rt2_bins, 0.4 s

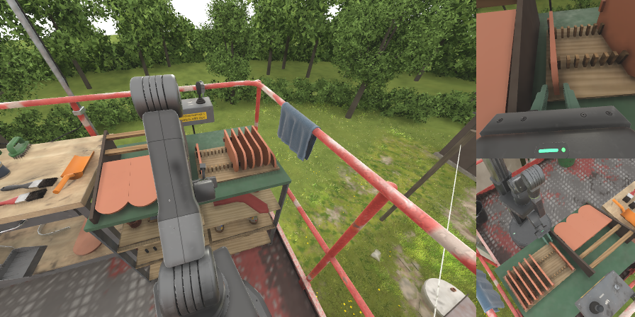R 508 -166 39, 79 -17 -59, -21 -98 0, 30. Base. Camera -94 -41 693, 67 -36 -65, -47 -88 0

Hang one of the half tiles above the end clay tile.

0 159 122 128 128 128 128 186 128 128 128
